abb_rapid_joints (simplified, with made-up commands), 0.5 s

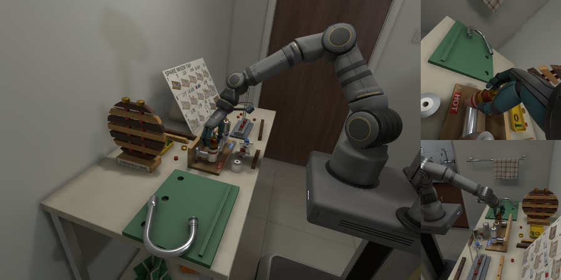R joints 49 38 50 103 10 37 -77, 504 35 100, 0 -1 -100, 49 87 -1, 34, tips 13 16 104, 20 62 105, 6 63 105. Torso joints 573. Base. Camera 303 693 493, 27 -83 -49, -94 -34 6
MoveAbsJ [49.1,37.8,50.3,102.7,9.8,37.4,-76.9], v10, fine, tool0;
g_MoveTo 34.3;
Set_thumb [13.2,15.7,104.3];
Set_index [20.0,62.0,104.8];
Set_middle [5.7,63.0,105.2];
Set_torso [573.3];
Set_base [0.0,0.0,0.0];

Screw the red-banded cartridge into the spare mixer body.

MoveAbsJ [30.6,62.0,51.5,62.8,-12.7,90.3,-118.0], v400, fine, tool0;
g_MoveTo 33.7;
Set_thumb [13.2,15.3,104.3];
Set_index [20.0,61.9,104.8];
Set_middle [5.0,63.4,105.2];
Set_base [0.1,-0.1,0.0];
